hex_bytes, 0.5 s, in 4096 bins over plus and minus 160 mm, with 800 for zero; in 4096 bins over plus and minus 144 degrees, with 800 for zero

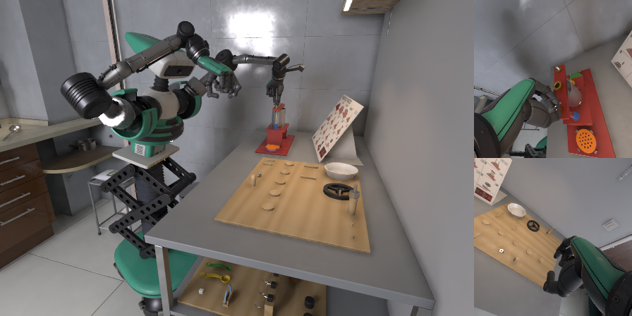R -43 120 857, 5 100 -2, 95 -6 -30, 17, tips 17 24 106, 17 70 108, 6 43 74, -10 40 66, -21 39 59. L 205 204 1363, 0 100 0, 8 0 -100, 11, tips 15 -34 124, 24 -60 125, 7 -59 125, -10 -40 66, -21 -39 59. Base. Camera 447, 0 35 94, 100 0 0

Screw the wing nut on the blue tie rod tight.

800800800800800800D218008008008008008008008008008008008008008008007FD80C8337FB804A51FFF80D7557C97F28557EA7FF84E7E68087FE7DC7FF7FA7DE800800800
